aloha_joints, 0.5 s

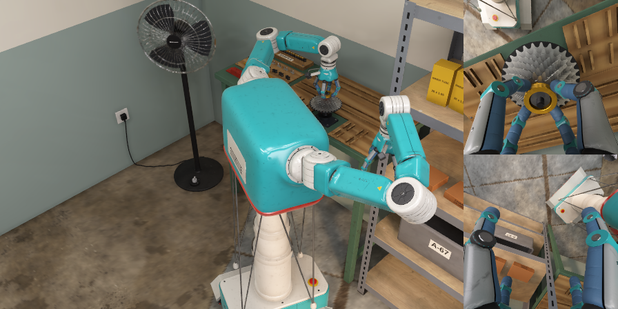R joints 86 93 -41 137 -51 103 163, 254 -299 260, 0 0 -100, 0 100 0, 126, tips 0 -73 123, 72 0 123, 0 72 123, -72 0 123. L joints 63 76 -45 124 -83 99 -163, 374 307 134, 0 0 -100, -71 70 0, 40, tips 0 26 124, 26 0 123, 0 -27 123, -27 0 123. Torso joints 416. Base. Camera -471 -1231 1263, 20 74 -64, 95 -31 -7
[1.095, 1.331, -0.781, 2.161, -1.445, 1.730, -2.841, 0.31, 0.000, 0.026, 0.124, 0.026, 0.000, 0.123, 0.000, -0.027, 0.123, -0.027, 0.000, 0.123, 1.500, 1.617, -0.718, 2.395, -0.882, 1.789, 2.839, 1.00, 0.000, -0.073, 0.123, 0.072, 0.000, 0.123, 0.000, 0.072, 0.123, -0.072, 0.000, 0.123, 0.416, 0.000, 0.000, 0.000]

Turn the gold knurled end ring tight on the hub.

[1.095, 1.328, -0.781, 2.161, -1.446, 1.731, -2.854, 0.38, 0.000, 0.031, 0.123, 0.030, 0.000, 0.123, 0.000, -0.030, 0.123, -0.030, 0.000, 0.123, 1.500, 1.617, -0.718, 2.395, -0.882, 1.790, 2.839, 1.00, 0.000, -0.073, 0.123, 0.072, 0.000, 0.123, 0.000, 0.072, 0.123, -0.072, 0.000, 0.123, 0.416, 0.000, 0.000, 0.000]
